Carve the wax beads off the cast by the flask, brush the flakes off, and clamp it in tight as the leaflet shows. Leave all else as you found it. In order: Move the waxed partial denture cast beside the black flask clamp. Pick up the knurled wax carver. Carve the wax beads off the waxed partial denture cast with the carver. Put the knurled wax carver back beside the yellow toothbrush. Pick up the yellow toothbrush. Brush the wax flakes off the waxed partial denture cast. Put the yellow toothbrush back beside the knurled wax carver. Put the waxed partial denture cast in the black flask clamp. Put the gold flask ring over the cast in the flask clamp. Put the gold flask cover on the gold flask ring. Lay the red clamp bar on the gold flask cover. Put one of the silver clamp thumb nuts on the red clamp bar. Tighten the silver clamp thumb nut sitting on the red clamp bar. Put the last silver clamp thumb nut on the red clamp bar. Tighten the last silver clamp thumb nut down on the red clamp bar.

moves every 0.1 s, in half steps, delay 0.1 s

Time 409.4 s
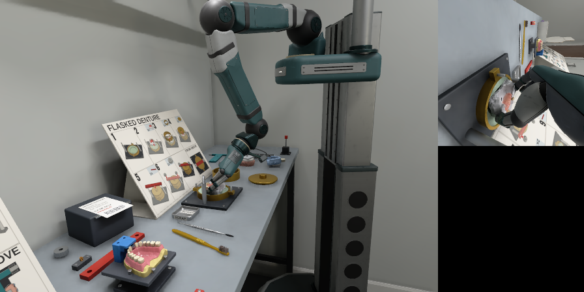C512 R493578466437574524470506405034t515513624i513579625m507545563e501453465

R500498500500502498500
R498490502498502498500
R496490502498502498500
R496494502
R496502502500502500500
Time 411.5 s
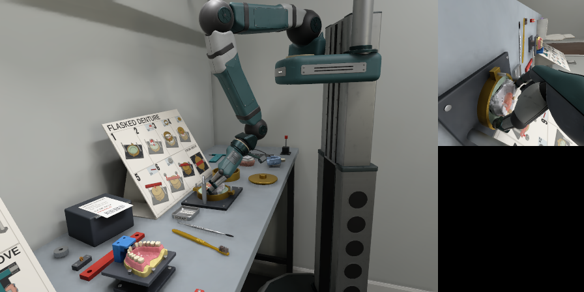C512 R492579466439575524469505405048t515504624i514590625m507544571e501453465

Ri502501500
hold
hold
R500482500i501500501
R502462500
R508450498498502496500
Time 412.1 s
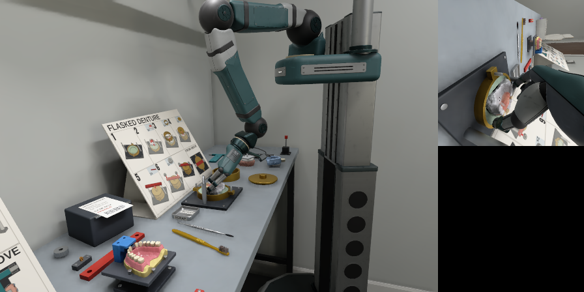C512 R492575466439575524469505405047t515504624i516590626m507543574e501449465

R518448497493506490500
R536454496489512483500i499500499
R548464495485514477500
R544474495487514479500
R532484496491510483500
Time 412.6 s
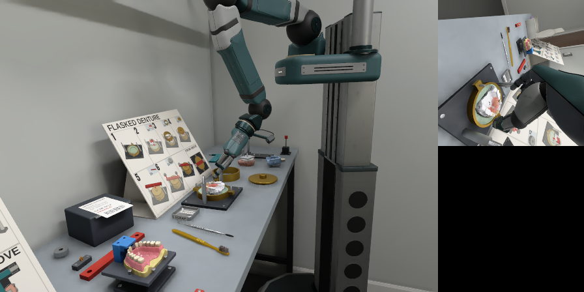C512 R502564465453586521460501408047t515504624i515590625m507543574e505436463

R518492497494506492500
hold
hold
hold
R498502502496506496500
R496504506492514492500
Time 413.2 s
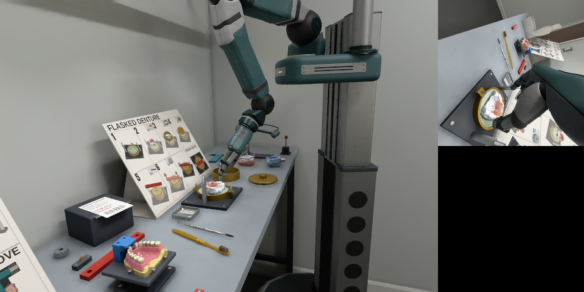C512 R504563465457588520457500410047t515504624i515590625m507543574e506434462

R496506508489522489500
R493508510485526487500
R493508510483530485500
R495508512483530485500
R495508512483530487500
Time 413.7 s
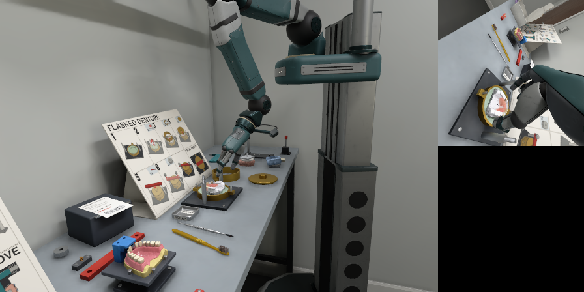C512 R504565466473595516438495422047t515504624i515590625m507543574e503434466

R493508512483530487500
R493508512483530487500
R493508514483532487500
R493508514483532487500
R493512512483530489500
